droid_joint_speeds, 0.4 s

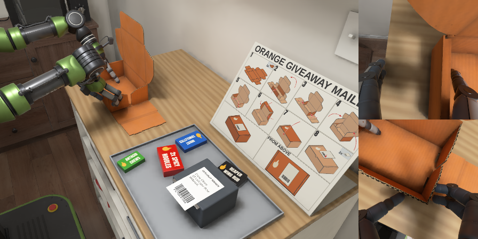R joints -12 -8 106 39 -88 63, 465 -64 41, 44 13 -89, 50 -85 12, 49, tips 0 -33 129, 12 34 131, -12 33 130. L joints 2 1 94 38 -77 75, 558 177 22, 41 6 -91, -1 -100 -7, 126, tips 0 76 145, 12 -74 147, -12 -74 146. Torso joints 731. Base. Camera 235 -916 624, 41 67 -62, 85 -52 1

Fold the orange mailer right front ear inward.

[-0.26, 0.10, -0.08, -0.05, 0.07, 0.13, 0.62, 0.000, 0.000, 0.000, 0.000, -0.002, -0.001, 0.000, 0.000, 0.000, 0.00, 0.00, 0.00, 0.00, 0.00, 0.00, 0.06, 0.000, -0.004, 0.001, 0.000, 0.000, 0.000, 0.000, 0.000, 0.000, 0.000, 0.000, 0.000, 0.000]
